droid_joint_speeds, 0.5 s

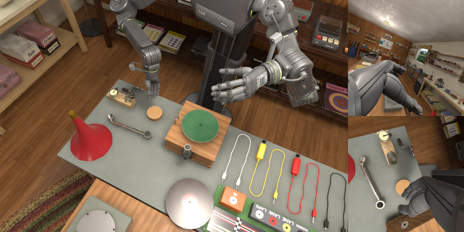R joints 60 35 -85 108 -123 77 32, 473 -57 171, 55 50 -67, -50 -45 -74, 19, tips 12 23 105, 18 55 106, 3 55 105, -10 55 102, -23 57 92. L joints 20 49 16 127 70 -58 66, 500 253 555, 41 -84 -34, -90 -33 -28, 81, tips 13 10 103, 18 -89 104, 3 -89 105, -11 -90 102, -24 -88 86. Torso joints 849. Base. Camera 869 400 989, -41 -32 -85, -65 76 3

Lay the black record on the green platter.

[0.00, 0.00, 0.00, -0.01, 0.00, 0.00, 0.00, 0.76, 0.000, 0.000, 0.000, 0.000, 0.000, 0.000, 0.000, 0.000, 0.000, 0.000, 0.000, 0.000, 0.000, 0.000, 0.000, -0.24, -0.14, 0.08, -0.26, 0.23, 0.07, -0.19, 0.22, 0.000, -0.026, 0.002, 0.000, 0.027, 0.002, 0.000, 0.027, 0.000, 0.000, 0.027, 0.000, 0.000, 0.018, 0.008, 0.000, 0.000, 0.000, 0.000]
